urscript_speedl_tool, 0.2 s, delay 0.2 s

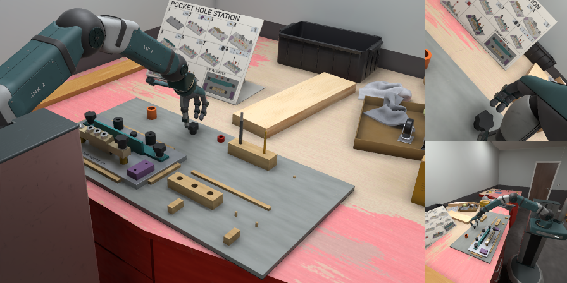R -49 717 1370, 0 100 0, 54 0 84, 46, tips 15 16 124, 24 77 126, 6 77 125. Base. Camera 779, 1 50 87, 100 -1 0

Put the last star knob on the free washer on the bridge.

speedl(in_tool([-0.001, -0.001, 0.016, 0.01, 0.00, -0.02]), a=5)
rq_move(134)
set_thumb([0.000, 0.000, 0.000])
set_index([0.000, 0.000, 0.000])
set_middle([0.000, 0.000, 0.000])
set_base([0.000, 0.000, 0.00])
